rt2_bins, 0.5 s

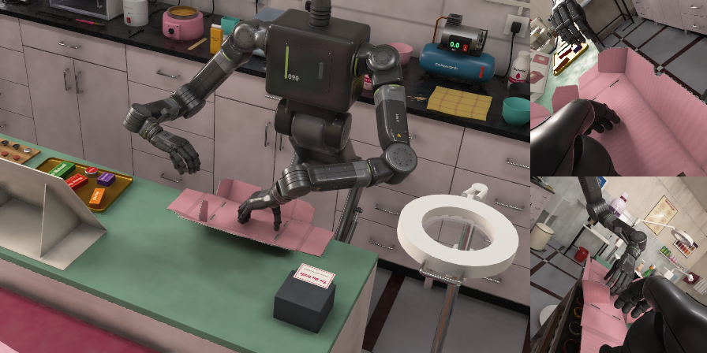R 401 -232 882, 7 50 -87, 13 86 50, 52, tips 15 13 125, 21 80 125, 4 81 125, -12 80 121, -28 82 109. L 450 45 817, -6 -1 -100, 4 100 -1, 79, tips 15 -1 125, 21 -97 125, 4 -94 124, -13 -97 121, -28 -97 106. Camera 1909 685 2005, -77 -34 -54, -43 90 5

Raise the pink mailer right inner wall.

0 128 135 79 128 128 128 116 128 128 128 128 128 128 128 128 128 128 128 128 128 128 128 128 128 128 128 128 128 33 128 128 128 128 128 128 128 128 128 128 128 128 128 128 128
